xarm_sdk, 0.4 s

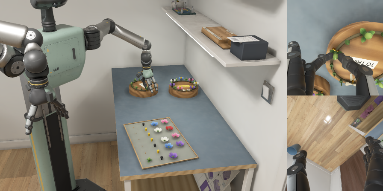R 421 -325 393, 0 0 -100, 0 100 0, 126, tips 0 -75 145, 23 74 147, 0 74 147, -23 74 147. L 128 690 77, 0 4 -100, -97 24 1, 7, tips 0 14 144, 23 -85 143, 0 -11 146, -23 -78 145. Base. Camera 1249 -820 944, -54 71 -45, 80 60 -1
right.set_servo_cartesian([420.5, -325.1, 393.2, 180.0, -0.1, -180.0])
right.set_gripper_position(850)
right.move_thumb(0.0, -75.3, 145.1)
right.move_index(23.0, 73.6, 146.7)
right.move_middle(0.0, 73.6, 146.7)
right.move_ring(-23.0, 73.6, 146.7)
left.set_servo_cartesian([127.9, 689.9, 76.7, 179.4, 2.4, -103.8])
left.set_gripper_position(47)
left.move_thumb(0.0, 14.1, 144.4)
left.move_index(23.0, -84.7, 142.8)
left.move_middle(0.0, -10.5, 146.4)
left.move_ring(-23.0, -77.7, 144.7)
base.move(0.0, 0.0, 0.0)

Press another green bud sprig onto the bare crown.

right.set_servo_cartesian([420.5, -324.2, 393.4, 180.0, 0.0, -180.0])
left.set_servo_cartesian([128.1, 690.2, 87.1, 179.4, 2.4, -103.7])
left.set_gripper_position(68)
left.move_thumb(0.0, 15.1, 144.4)
left.move_index(23.0, -84.1, 142.5)
left.move_middle(0.0, -12.7, 146.8)
left.move_ring(-23.0, -77.8, 144.6)
base.move(0.0, 0.1, 0.0)
